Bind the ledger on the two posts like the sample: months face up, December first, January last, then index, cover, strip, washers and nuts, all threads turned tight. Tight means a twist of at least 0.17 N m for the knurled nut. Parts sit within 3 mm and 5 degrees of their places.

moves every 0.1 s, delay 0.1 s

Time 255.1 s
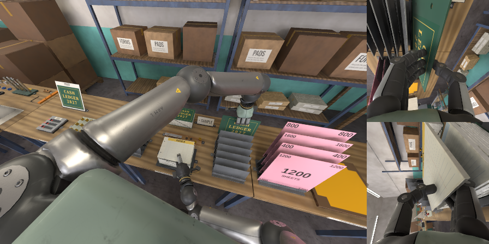C548 R493673337478520596519597484000t500508632i523526647m500526647r477525648e572631243 L584635372522596519517477596007t500514645i523490647m500489647r477489647e504546324

R499501499499500496500t500508493i500496498m500496500r500501498 Lt500495500i500502499m500506499r500506499
Rt500509493i500493498m500494499r500500498 Lt500491496i500506497m500505498r500505498
Ri500490497m500492498r500500498 Lt500482491i500511495m500509496r500509496
R500502499t500510492i500487497m500490497r500498498 Lt500475484i500515493m500513493r500513493
Lt500476485r500513493
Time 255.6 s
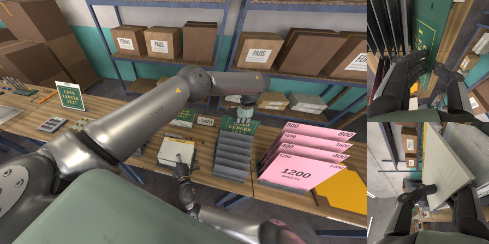C548 R493672337480522595522596482000t500509631i523528647m500527647r477526646e572631244 L584635372522596519517477596000t500511645i523493647m500493647r477493647e504546324

Lt500476486m500513494r500514494
Rt500505494i500497500m500498499r500498501 Li500514494r500514494
R500502499500500500500t500506494i500495500m500496499r500496501
R501500499500499501500t500507493i500492500m500494498r500494501
R502498499501499503500t500509491i500489498m500491497r500493500
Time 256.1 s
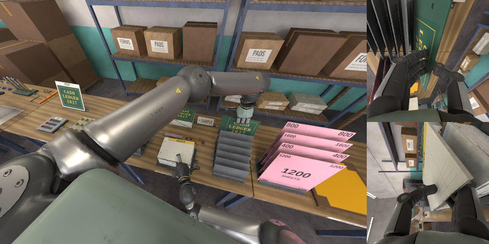C548 R493672337479522595521596482000t500509630i523527647m500527647r477526648e572631244 L584635372521596519517478596000t500510644i523493646m500493646r477493646e504546324

R502496499501500504500t500511490i500487498m500489497r500492499
R502495500501500504500t500512490i500486496m500488497r500490497
R502495500501500504500
hold
Rt500505495i500497499m500496500r500497498
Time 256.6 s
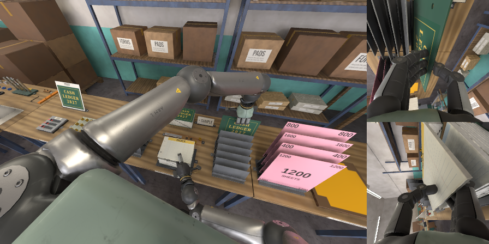C548 R494671337477520595515597483000t500510630i523526648m500527647r477527648e574630243 L584635372521596519517478596000t500510644i523493646m500493646r477493646e504546323

Ri500497497m500494499
Rt500505494m500492498
Rt500506493i500494497m500489497r500494497
Rt500507493i500491498m500487497r500492497
R499498499500500500500t500509492i500488498m500486496r500489497
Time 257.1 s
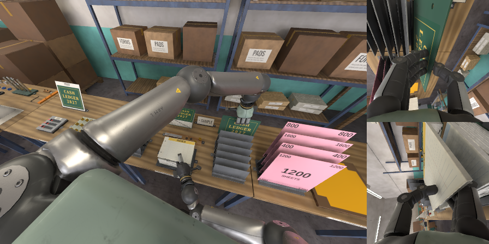C548 R494671337477520595515597483000t500510628i523527646m500527647r477527647e574630243 L584635372521596519517478596000t500510644i523493646m500493646r477493646e504546323

R499498500498500500500
R499498501496500499500
R499497501495501499500t500508492i500496500m500496499r500495500
R498498501495501500500i500495500m500495499r500494500
R498499501496501500500t500510491i500493500m500493499r500492500
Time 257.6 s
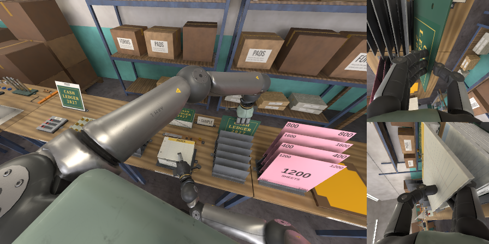C548 R493670338478526594515596477000t500510628i523527647m500527647r477527647e575630244 L584635372521596519517478596000t500510644i523493646m500493646r477493646e504546323

R499500500t500510491i500490499m500490499r500490499
R499502500499500500500t500510491i500488498m500488498r500488498
R499504500i500486496m500487497r500486496
R499503500500500499500
R499502499
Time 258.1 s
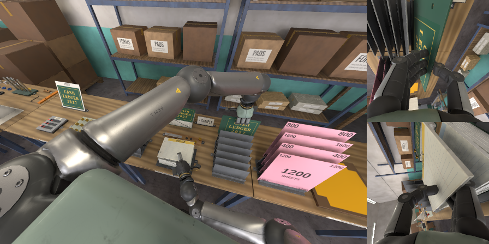C548 R493672338479530593515595473000t500511628i523527648m500527648r477527648e575630244 L584635372521596519517478596000t500510644i523493646m500493646r477493646e504546324

Rt500505494i500496498m500495498r500495498
R499500499t500506493i500494497m500494497r500494497
R499500499t500508492i500493497m500493497
Rt500510490i500490497m500490497r500491497
Rt500511489i500487497m500487497r500488497
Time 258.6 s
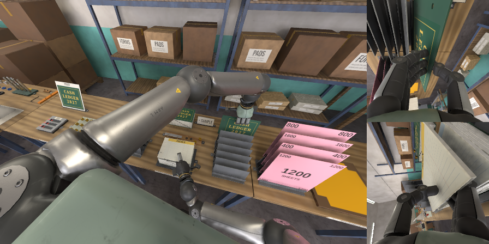C548 R493672338479530593516595473000t500511626i523527646m500527647r477528647e574630244 L584635372521596519517478596000t500510644i523493646m500493646r477493646e504546323

Rt500512489m500486497r500486497
R500499499
R500497499e503497504
R500496499500500500500t500505494i500495501m500496500r500495500
R499496499i500493500m500493499r500493499
Rt500506493i500490500m500491499r500490499
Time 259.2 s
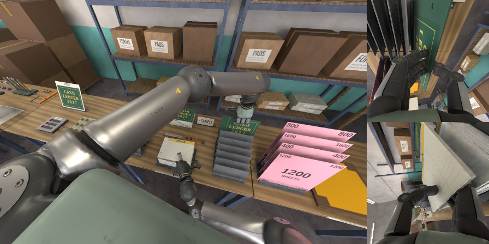C548 R493672338480530593516595473000t500511627i523528647m500528647r477528647e575629245 L584635372521596519517478596000t500510644i523493646m500493646r477493646e504546323

R500500499t500508492i500488498m500488497r500487497
R500502499t500510491i500487497m500486497r500485496
R499503499t500512489m500486496
R499502499
Rt500507492i500498498m500497499r500497499
